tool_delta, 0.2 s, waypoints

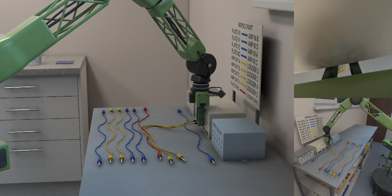R 201 506 1753, 0 100 0, 7 0 -100, 24. Base. Camera 538, 0 22 98, 100 1 0

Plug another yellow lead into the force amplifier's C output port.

R481489470500500490500 B500500500
